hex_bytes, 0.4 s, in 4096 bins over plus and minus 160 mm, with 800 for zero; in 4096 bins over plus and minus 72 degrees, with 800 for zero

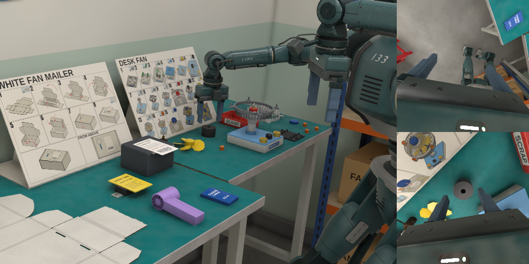R 87 615 1931, 0 100 0, 89 0 46, 65. L 291 335 1185, 0 100 0, -13 0 99, 110. Base. Camera 679, 3 33 94, 100 -8 0

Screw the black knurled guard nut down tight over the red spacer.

7FA802820800800800680800800800800800800000800800800
